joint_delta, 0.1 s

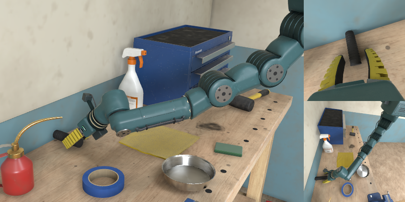R joints -45 43 13 23 -40 -54 -115, 574 347 841, 69 -3 -72, -4 -100 0, 59. Torso joints 276. Base. Camera -126 1119 1386, 45 -82 -36, -86 -50 6

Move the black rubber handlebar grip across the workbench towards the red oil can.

R502521480484493513510463 B500500500
